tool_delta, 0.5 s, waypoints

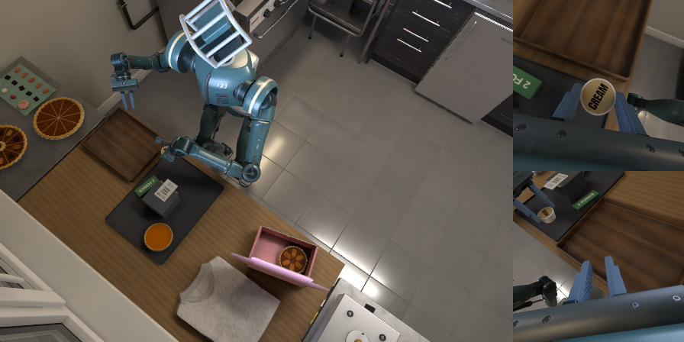R -543 1351 877, 14 61 -78, -98 1 -18, 20. L -361 1402 674, -53 81 27, 47 0 88, 49. Base. Camera 1492, 3 92 38, 100 -4 0

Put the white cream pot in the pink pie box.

R500500500 L471463406515501488498 B500500500
